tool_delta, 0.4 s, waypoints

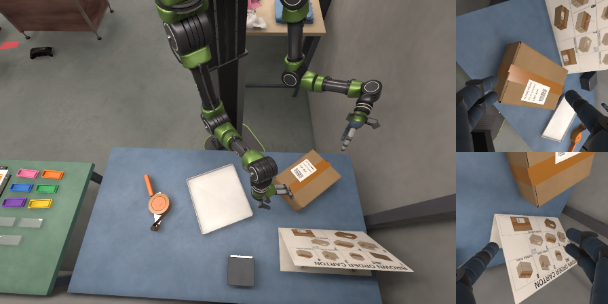R 185 857 175, 62 77 -15, 75 -54 38, 90, tips 0 -54 145, 12 53 146, -12 53 147. L 510 847 432, -18 83 -52, -50 -54 -68, 91, tips 0 54 146, 12 -53 146, -12 -54 146. Base. Camera 1910, -2 91 42, 100 3 0

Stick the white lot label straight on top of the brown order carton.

done
